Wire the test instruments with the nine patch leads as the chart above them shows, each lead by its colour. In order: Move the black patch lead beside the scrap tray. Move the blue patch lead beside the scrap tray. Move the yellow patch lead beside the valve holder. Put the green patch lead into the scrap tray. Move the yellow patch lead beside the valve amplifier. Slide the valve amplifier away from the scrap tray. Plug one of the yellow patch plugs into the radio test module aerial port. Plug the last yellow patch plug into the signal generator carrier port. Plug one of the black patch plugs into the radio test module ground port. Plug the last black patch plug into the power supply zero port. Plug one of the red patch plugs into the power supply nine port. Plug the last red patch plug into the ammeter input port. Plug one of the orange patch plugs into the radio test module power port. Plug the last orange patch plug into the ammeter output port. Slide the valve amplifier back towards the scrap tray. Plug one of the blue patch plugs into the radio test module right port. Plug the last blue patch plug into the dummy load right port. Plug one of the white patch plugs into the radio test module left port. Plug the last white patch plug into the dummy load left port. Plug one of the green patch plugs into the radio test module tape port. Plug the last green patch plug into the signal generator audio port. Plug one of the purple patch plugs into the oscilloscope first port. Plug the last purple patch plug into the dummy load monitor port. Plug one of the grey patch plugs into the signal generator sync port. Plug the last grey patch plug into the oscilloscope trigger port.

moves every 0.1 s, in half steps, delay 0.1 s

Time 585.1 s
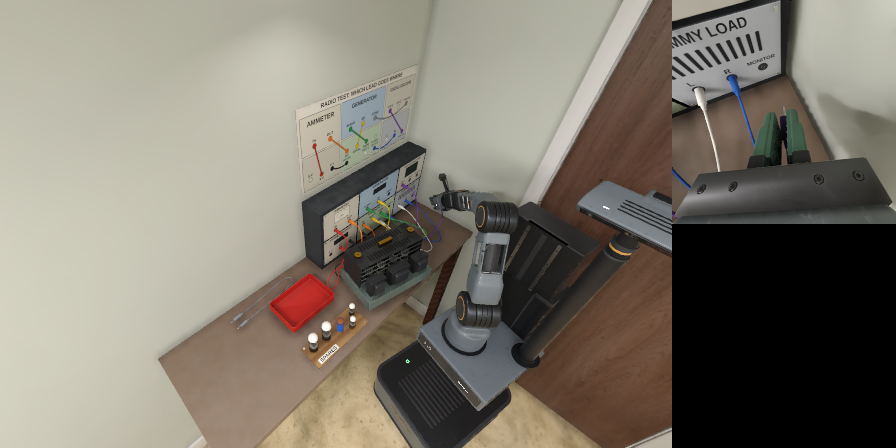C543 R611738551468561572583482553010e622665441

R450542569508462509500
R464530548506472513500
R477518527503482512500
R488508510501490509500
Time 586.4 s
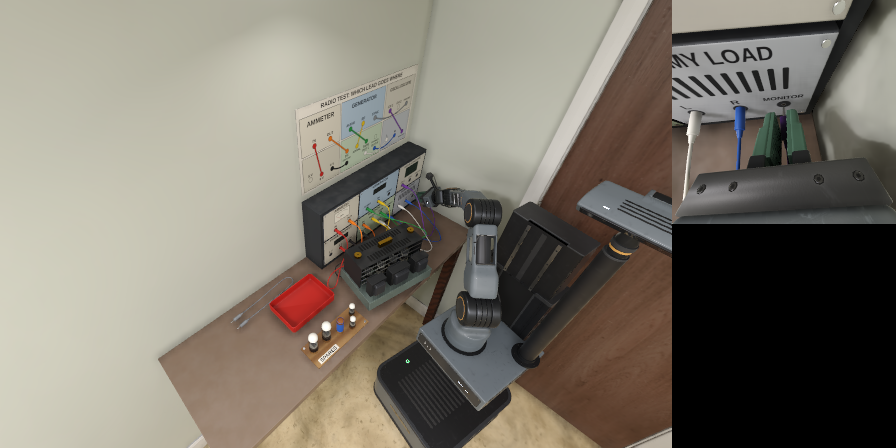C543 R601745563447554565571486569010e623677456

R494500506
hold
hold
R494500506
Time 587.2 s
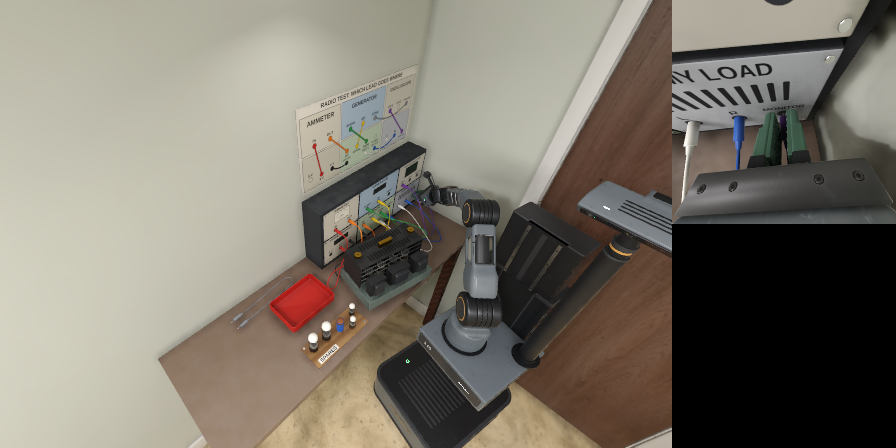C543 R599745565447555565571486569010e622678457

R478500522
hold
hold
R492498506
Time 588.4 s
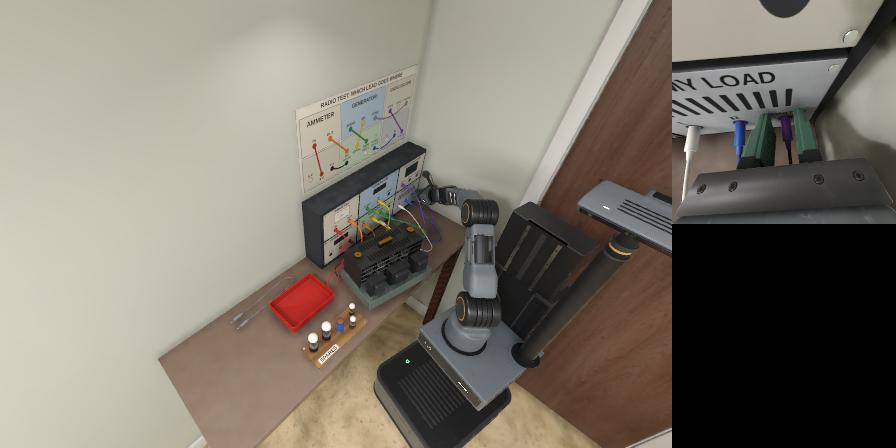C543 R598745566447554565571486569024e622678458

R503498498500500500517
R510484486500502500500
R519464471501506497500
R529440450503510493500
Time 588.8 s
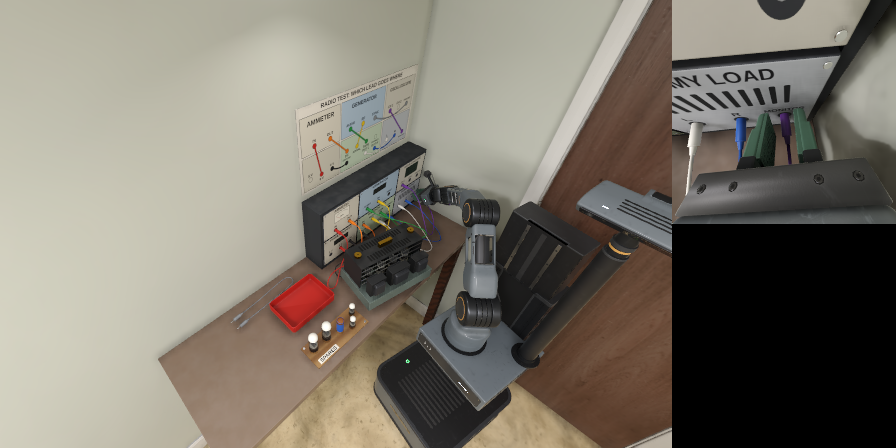C543 R600742564447554566571486569024e622677456

R529422431504514492500
R514412412505510497500
R490410401504502502500
R461418397502492506500
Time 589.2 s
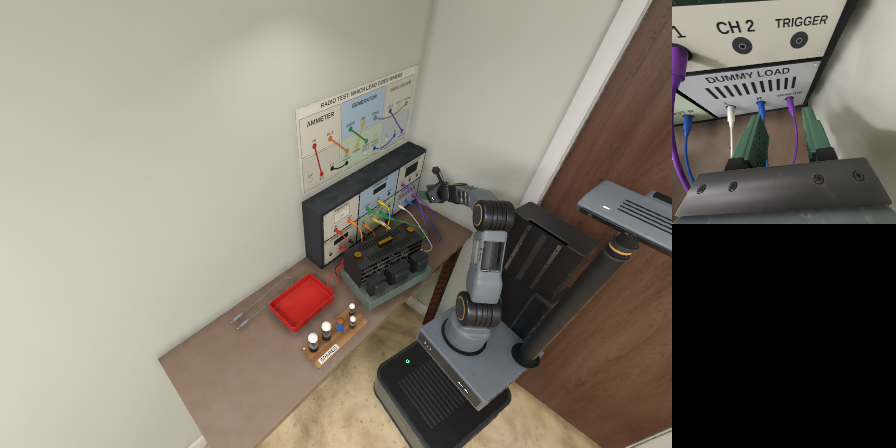C543 R604726548454553571576481563041e622665439

R437430398502486506500
R415444400502482506500
R401454405502478506500
R391464407501476504500
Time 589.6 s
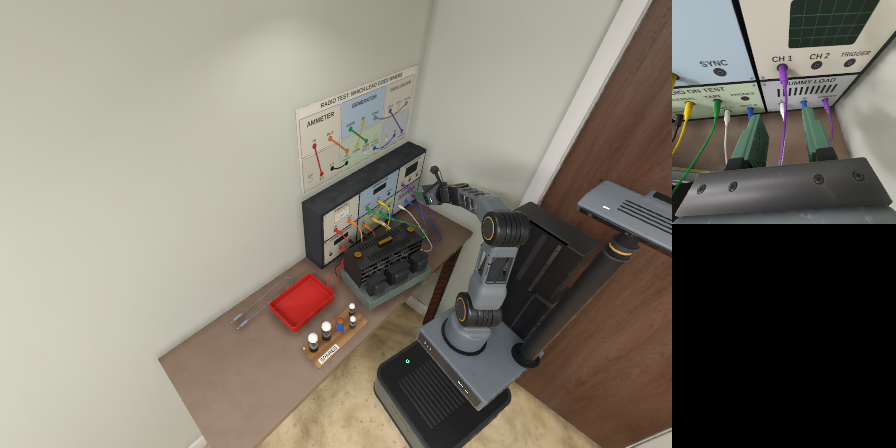C543 R587711525444549566569483571041e619656413

R388472411501476504500
R386476407501476504500
R386478407501474504500
R388480406501474504500
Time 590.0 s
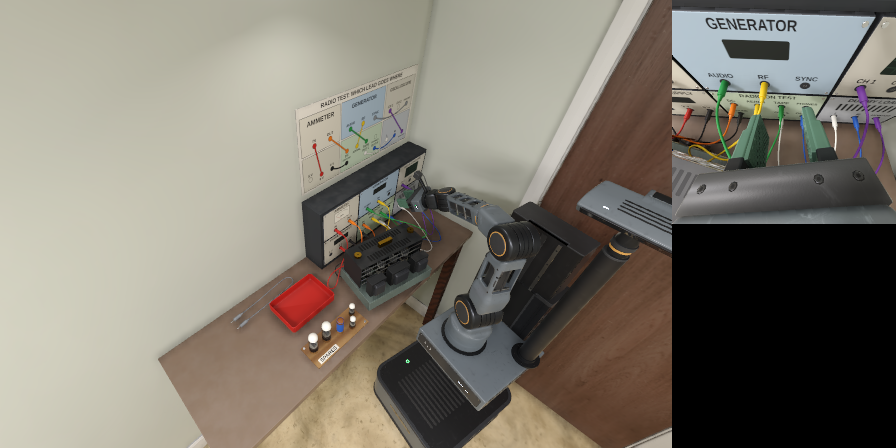C543 R564706506432547557557484581041e620655401

R388484403502474506500
R389486401501472504500
R390488402501472504500
R389492401499470503500
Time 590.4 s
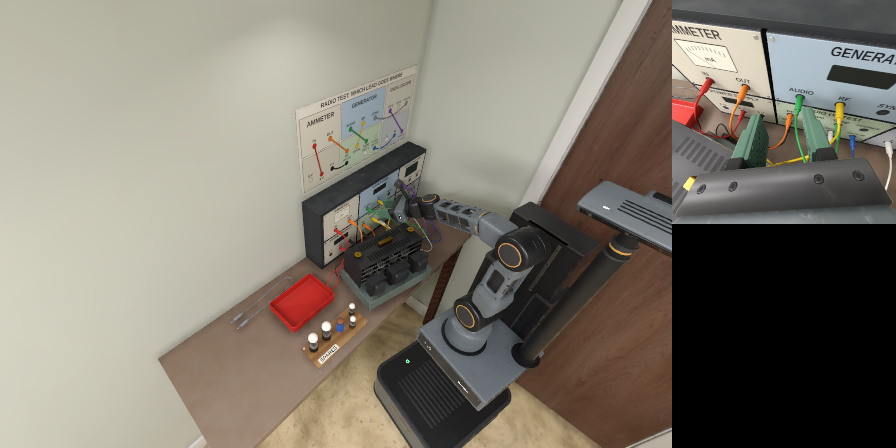C543 R541703487422544544541484590041e623655396

R390496398501468502500
R391498397500464500500
R392502398502462499500
R389504401502460499500
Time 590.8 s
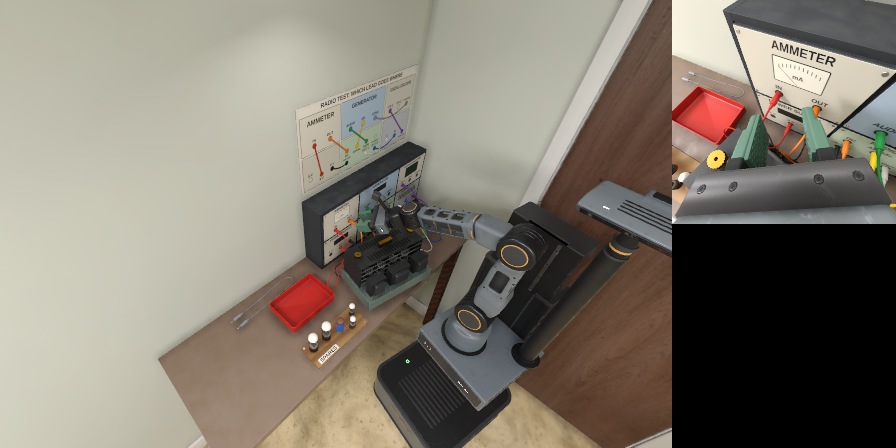C543 R518703466414544524519484597041e622655400

R387506402501458497500
R386508403501454497500
R387512405501452497500
R386518407501450497500
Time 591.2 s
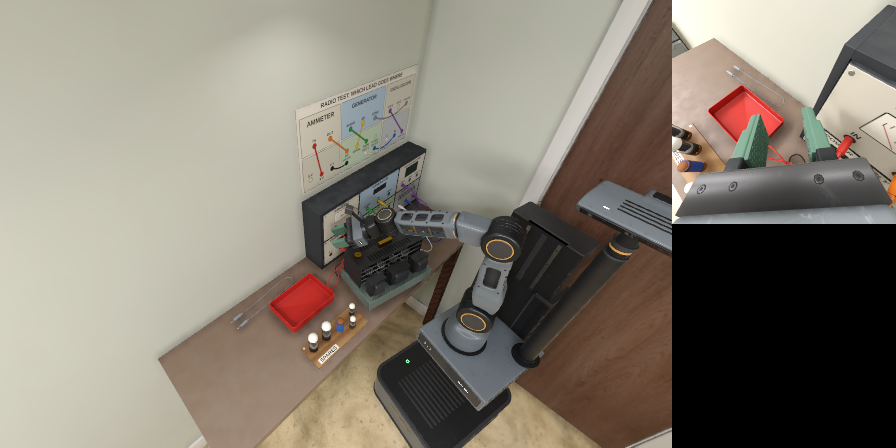C543 R498704449411546501492483598041e614655405

R387524409499448496500
R390532410498448497500
R392540408498450497500
R395546409499452498500
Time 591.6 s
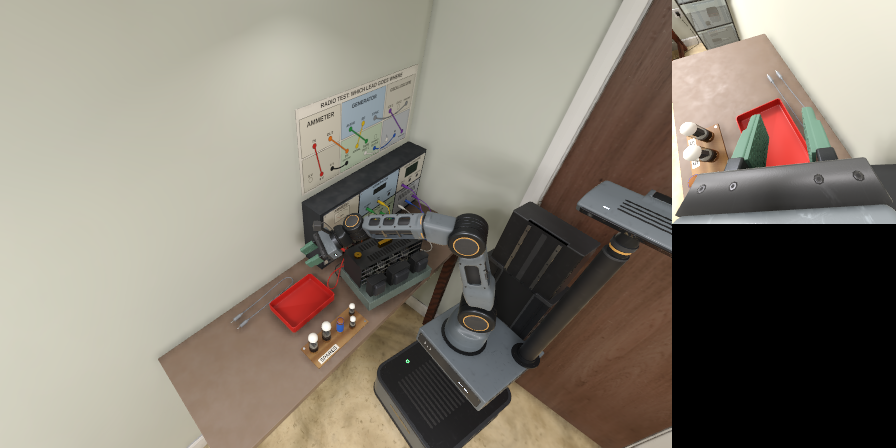C543 R475710430418549470458484589041e594660413

R399550408497454499500
R407550413498460501500
R419546421498466504500
R440536441498474504500
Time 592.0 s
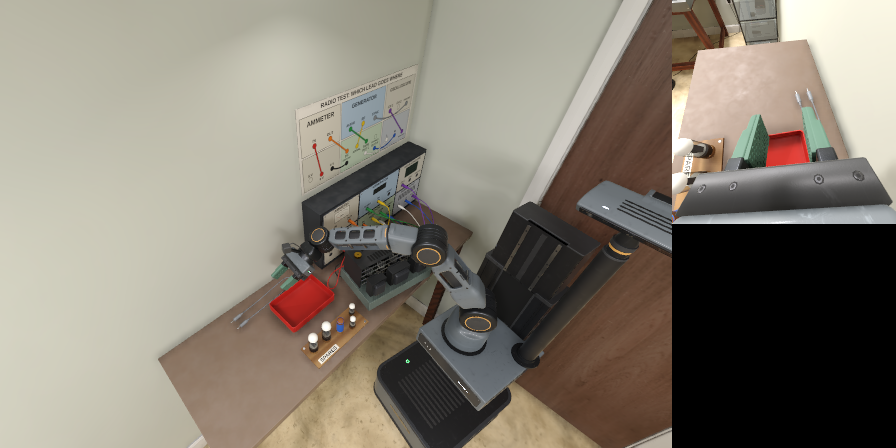C543 R453720411432548444431485571041e567677416

R461526463499482503500
R481512482499490503500
hold
R499502498
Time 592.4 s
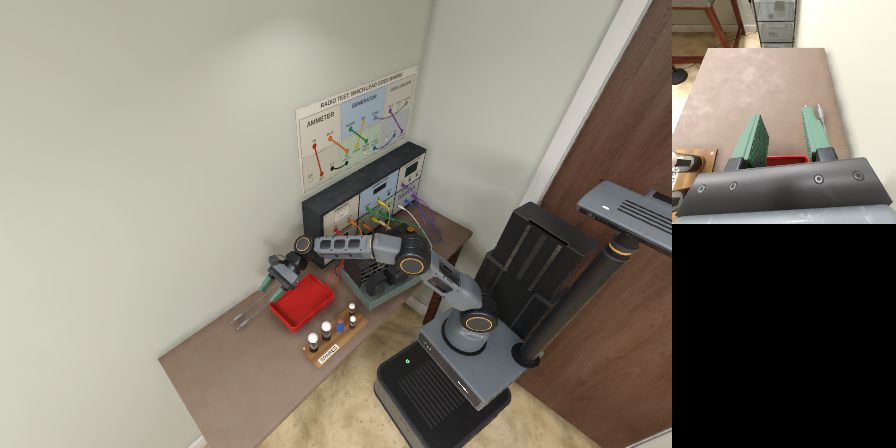C543 R448724406437547438425484564041e561684416

hold
hold
hold
B504500501
B514500504
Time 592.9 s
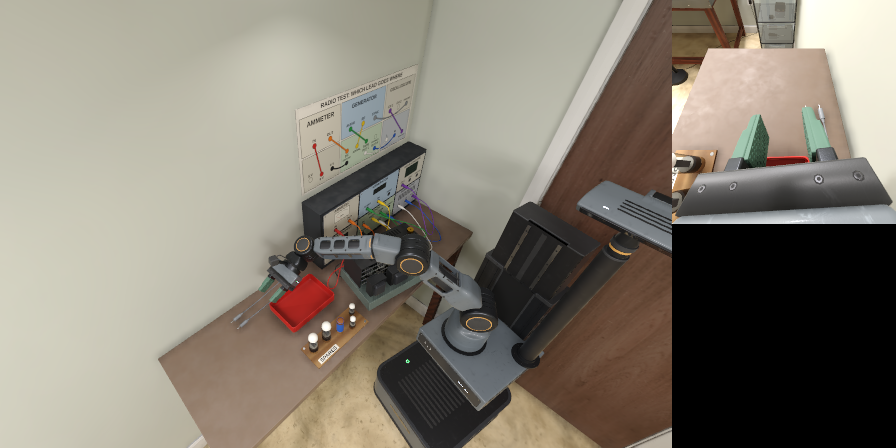C543 R448724406437547438425484564041e560684416

B529500509
B543501515
B554501519
B559501519
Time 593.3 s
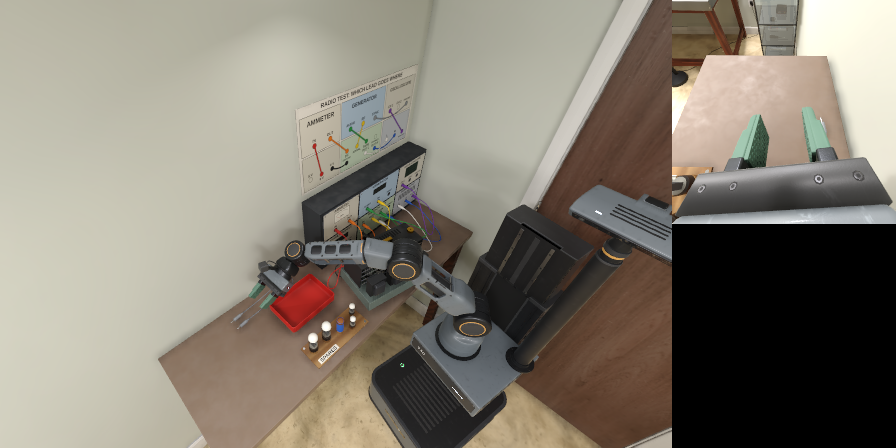C543 R437724393438547437423484562041e546684405

B559501518
B555501518
B547501514
B535501509
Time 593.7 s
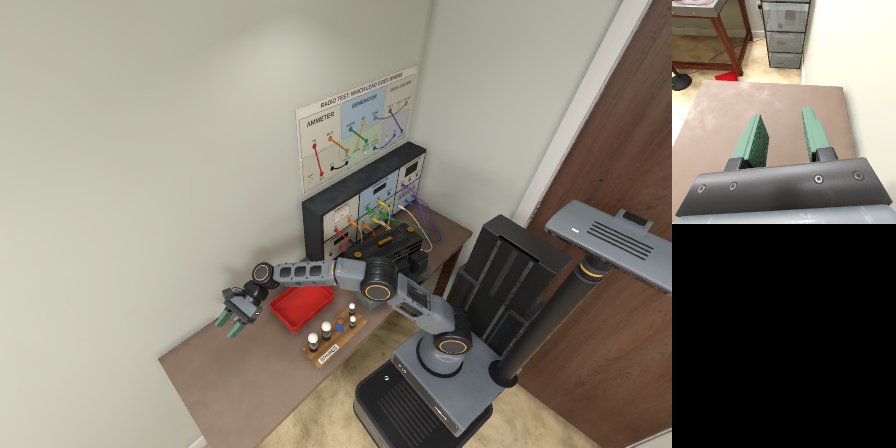C543 R418724370442547434420484558041e527684388

B520500505
hold
hold
hold
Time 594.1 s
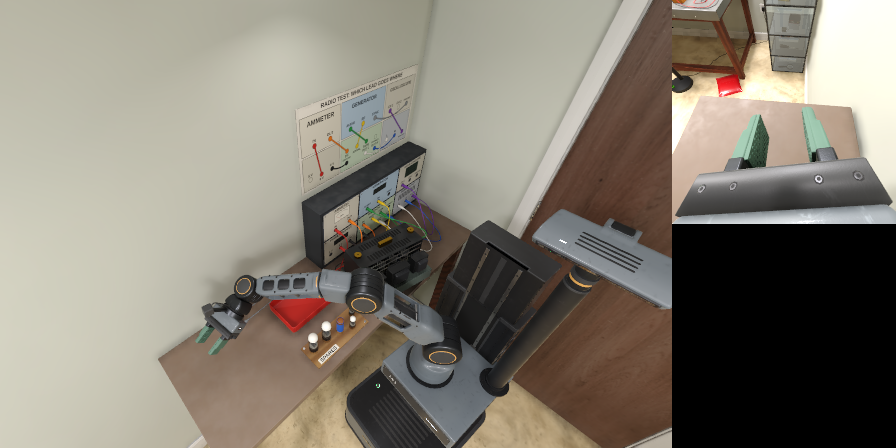C543 R412724363443547433419484557041e523684384

hold
hold
hold
R498512523499504498500
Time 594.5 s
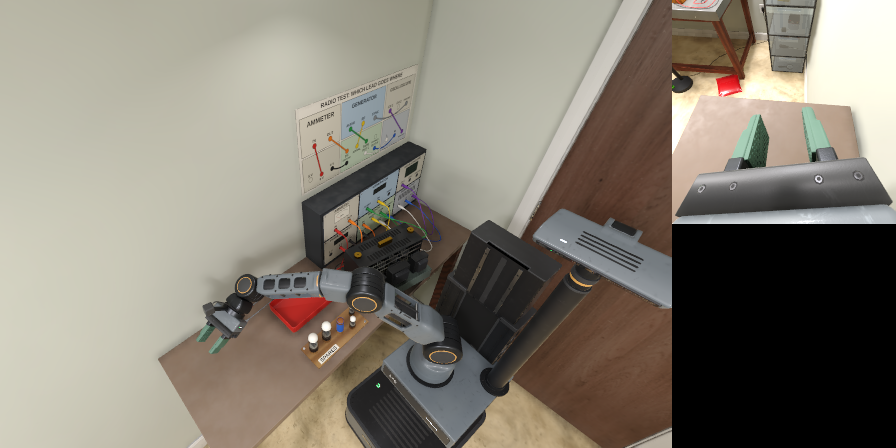C543 R412724363443547433420484557041e523684384

R498526552499508496500
R498544588499514491500
R501554610498518489500
R507562627497522488500
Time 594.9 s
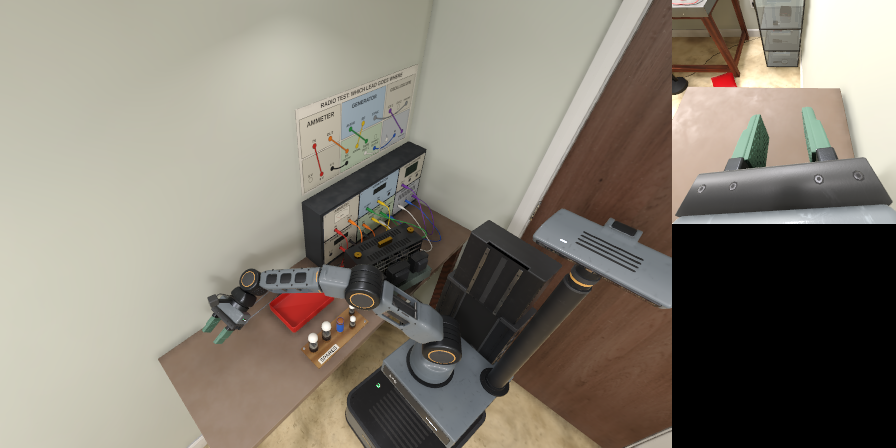C543 R412732379439549438425489565041e522687391

R514562627497522488500
R518568618498522487500
R516572597498518487500
R509564561498512489500
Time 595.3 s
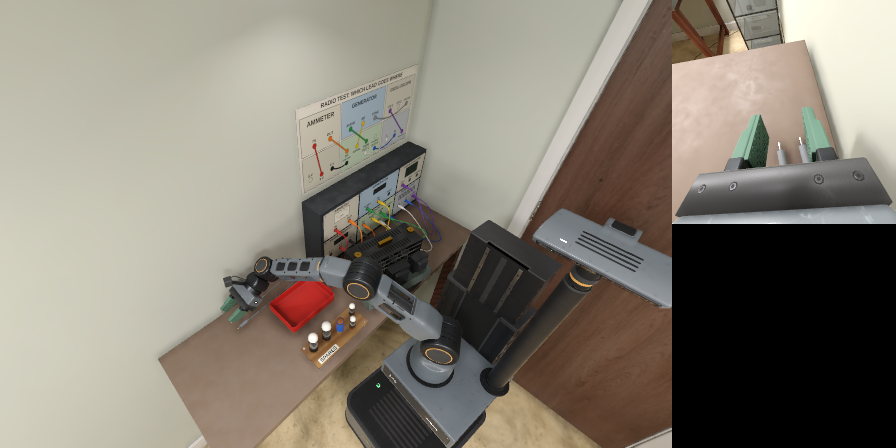C543 R416746404436554446434497575041e522691400

R501550535497506495500
R499528513496502498500
R501512504
R500500500
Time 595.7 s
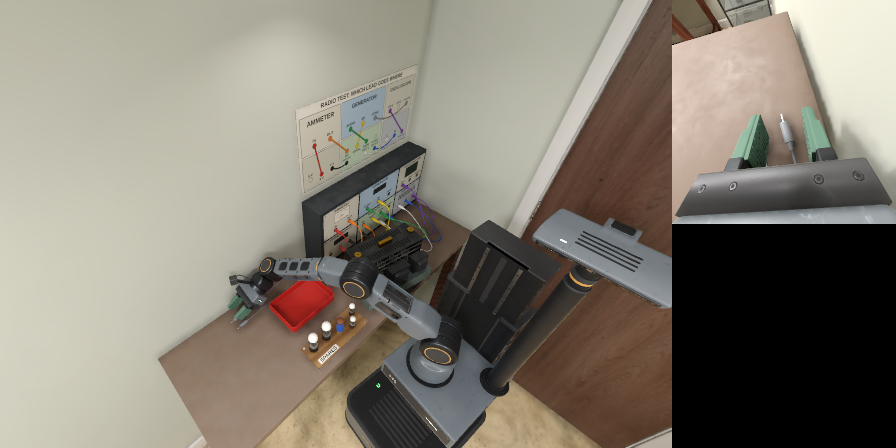C543 R416753408436554446436500577041e521695403

hold
R498500501500500500483
R500504500
R500508500
R502512499501502502500
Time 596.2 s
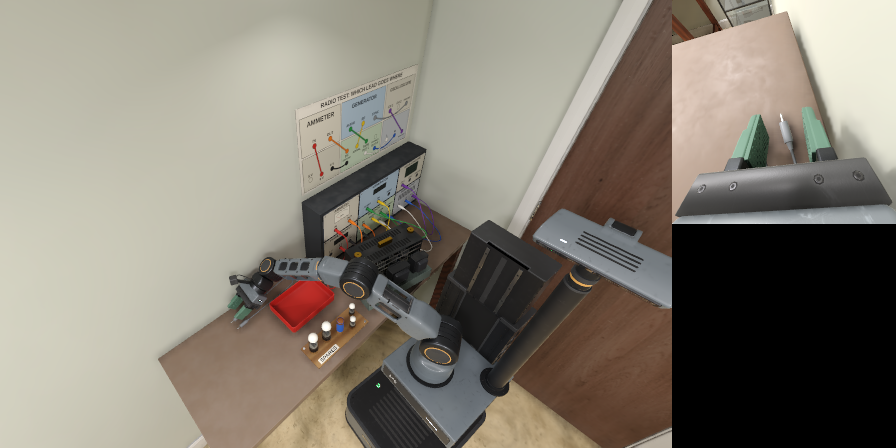C543 R416754408436554446436500577041e521696403

R502512499
R502512499
R500512500
R500512500
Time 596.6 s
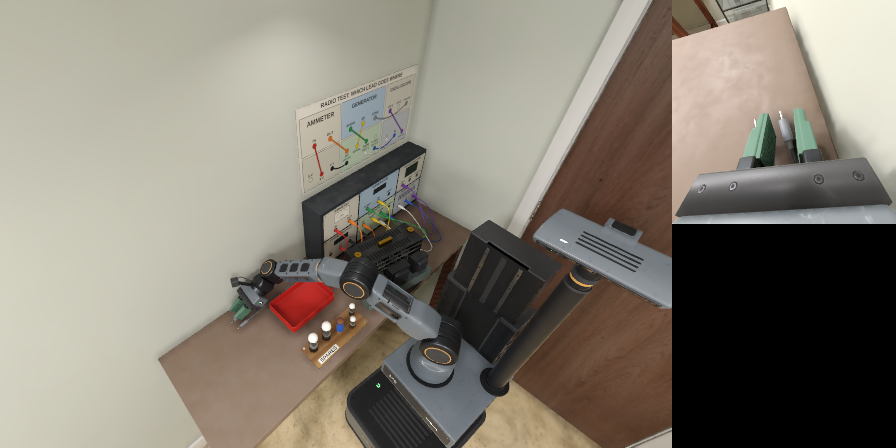C543 R416756408435554447437500578024e520696403

R500510500
R500512500
R500512500
R500500500
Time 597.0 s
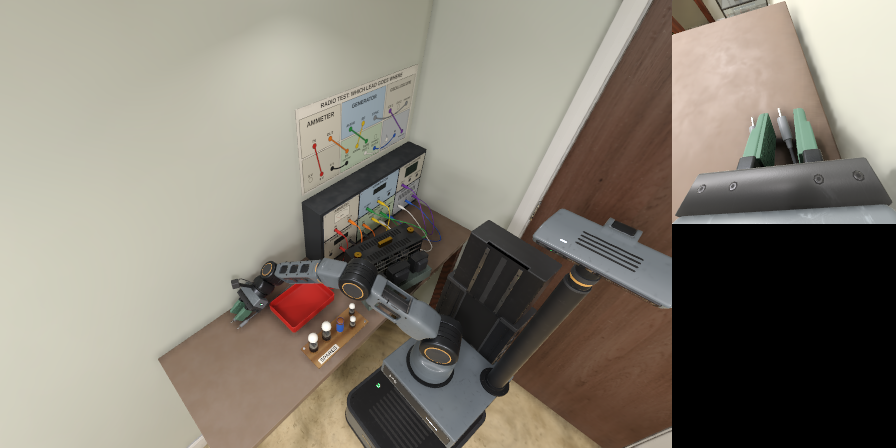C543 R416758408435554447437499578024e520697403

hold
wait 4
R499500498500500500475
hold
hold
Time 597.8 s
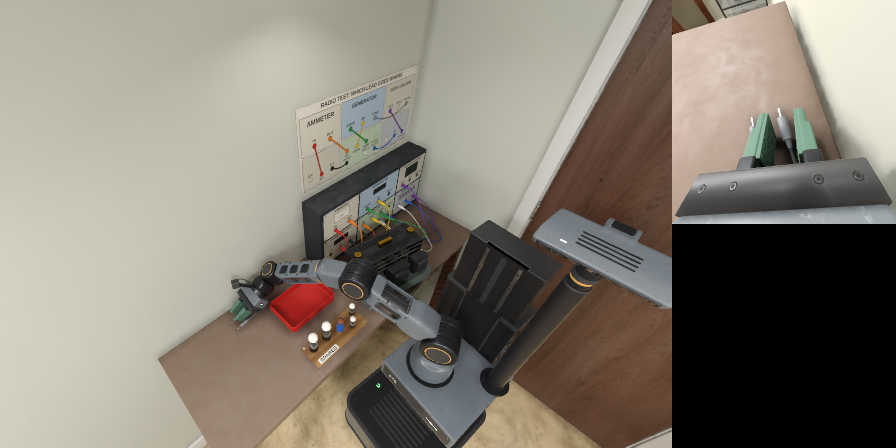C543 R416758408435554447437500578024e520697403

hold
hold
hold
hold
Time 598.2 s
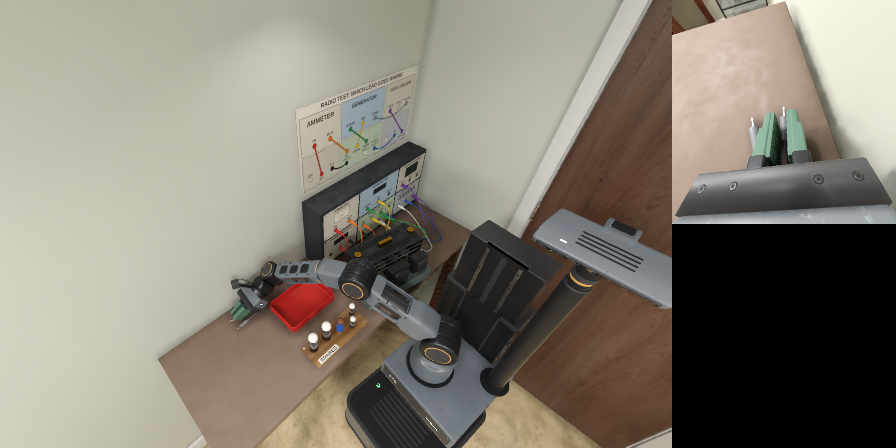C543 R416758408435554447437500578010e520697403

hold
R504488499506502498500
R508470497512504500500
R508442490509504503500
R502422484503506508500
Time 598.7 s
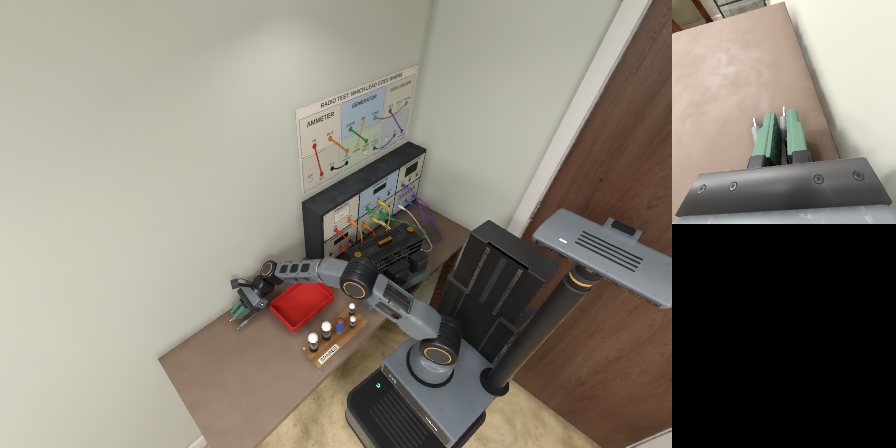C543 R417756408434556450438497578010e521693402

R494408487496508512500
R488400493493508514500
R488392500491508515500
R491382501492510517500
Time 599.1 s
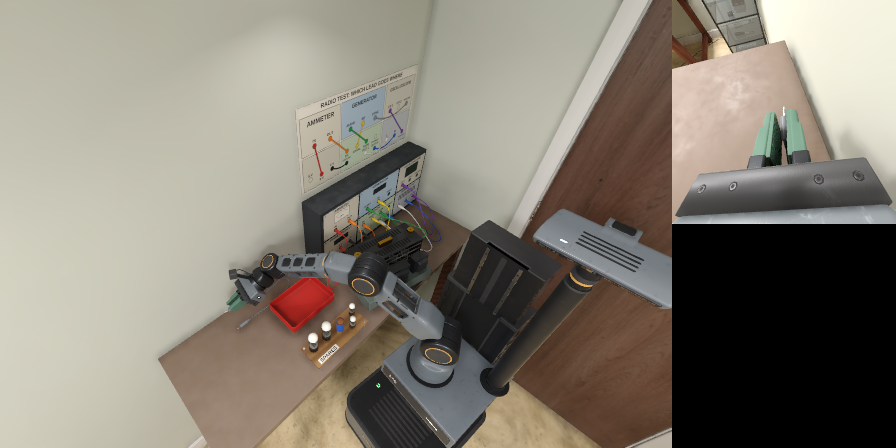C543 R416738406428551453443493582010e527685398

R498368494495514518500
R503352486495518522500
R505330482494520528500
R502314484493518533500
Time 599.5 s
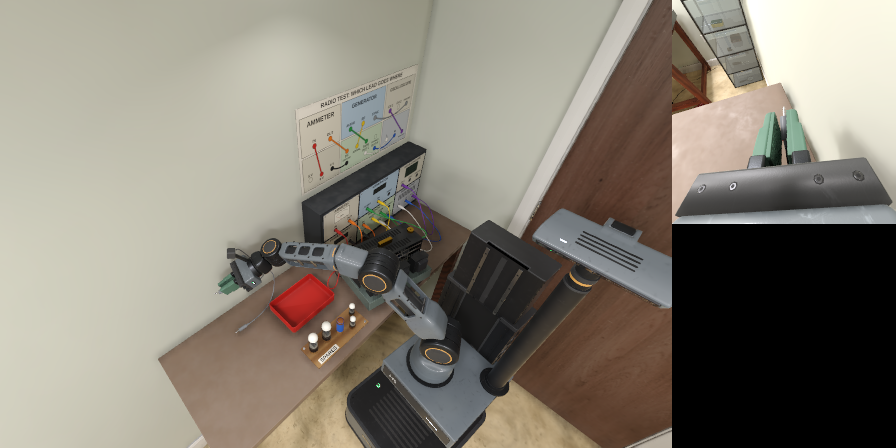C543 R415710404417538459452489587010e534676395

R500308488491518537500
R500308493488518539500
R502306496487518542500
R504306495489518545500
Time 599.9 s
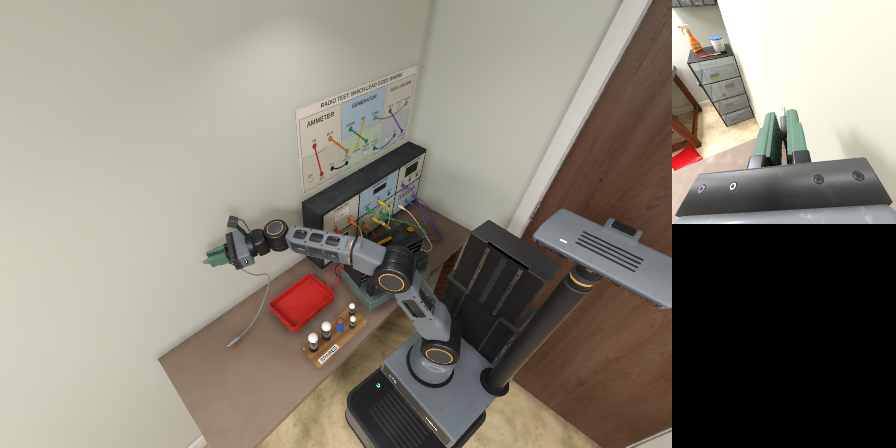C543 R415665402405509471470485594010e543668389

R510316493492518546500
R517328496491518544500
R521346498491518542500
R522364497493516536500
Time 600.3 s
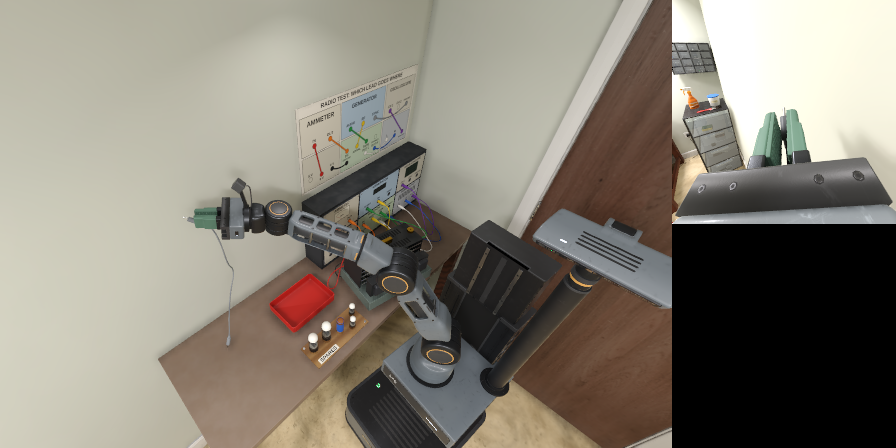C543 R418628401404477484487484598010e542668387

R525384498492516532500
R528404498493514529500
R523424499494512523500
R519438500494510520500
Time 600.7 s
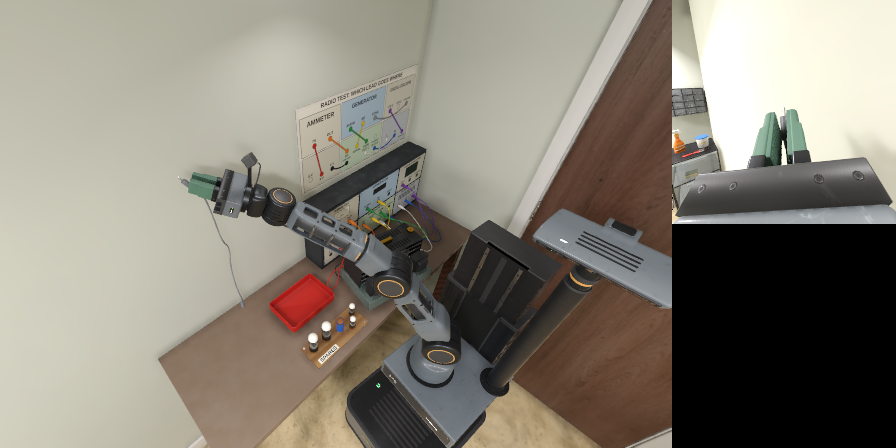C543 R423605400410456495501488599010e539670386

R515448497496508519500
R513460498498506516500
R509472499499504513500
R506482498
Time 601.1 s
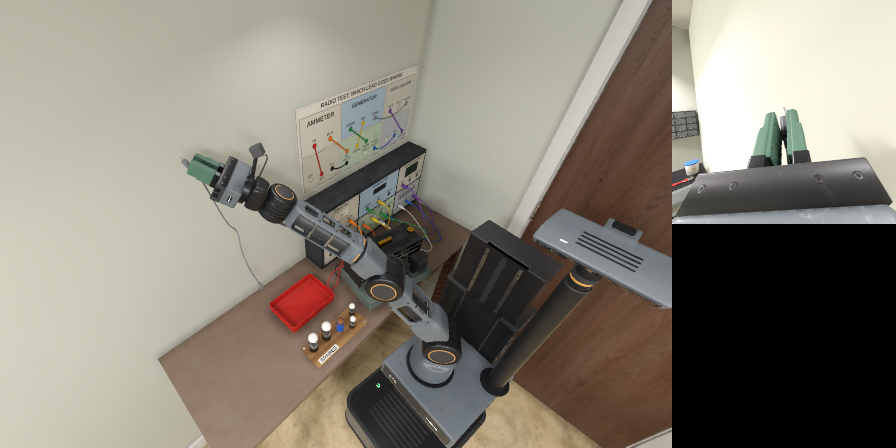C543 R426595400416446501507491599010e535673386

R502492499501500504500
hold
hold
hold
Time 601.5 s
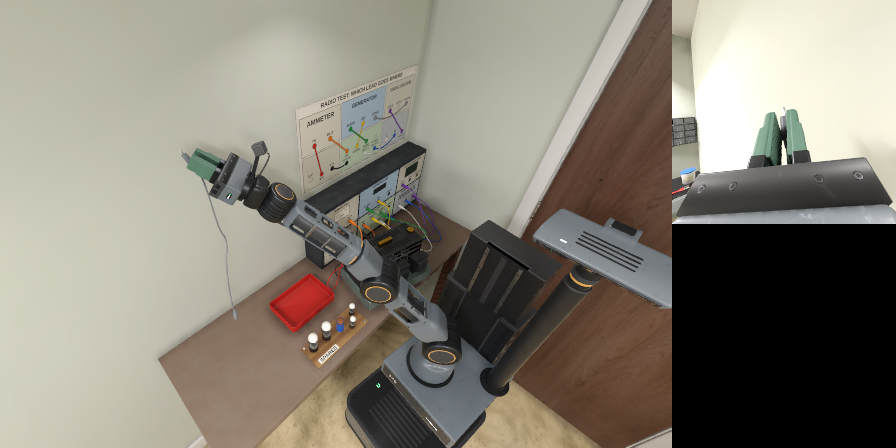C543 R427593400418443502508491599010e532675386

hold
hold
hold
hold
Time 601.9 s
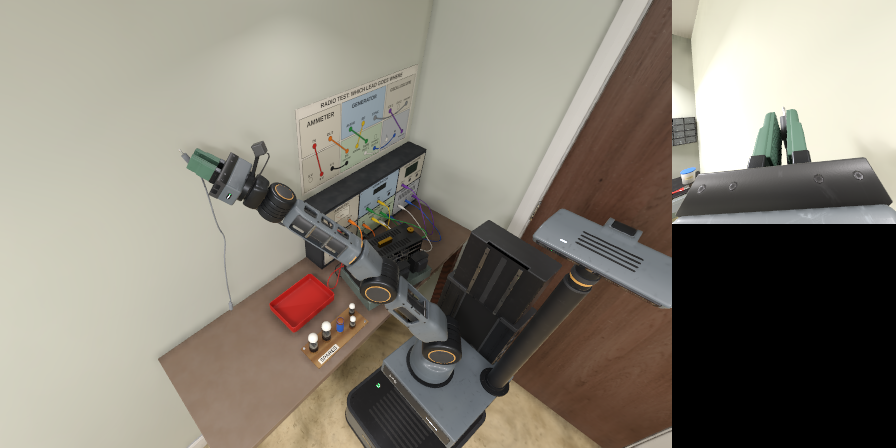C543 R427593400418443501508491599010e532675386

hold
R500500500
hold
hold
